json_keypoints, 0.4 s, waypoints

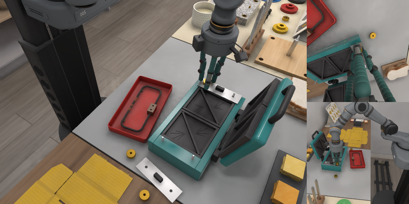R 593 68 87, 0 0 -100, -35 94 0, 33. Base. Camera 748 -508 647, -35 54 -77, 84 55 1
{"arm": {"points": [593.1, 67.9, 207.2, 602.6, 42.9, 87.2, 584.0, 92.9, 87.2]}, "base": [0.0, 0.0, 0.000]}

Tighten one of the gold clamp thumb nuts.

{"arm": {"points": [593.2, 68.2, 207.2, 618.3, 58.9, 87.3, 568.5, 77.9, 87.2]}}
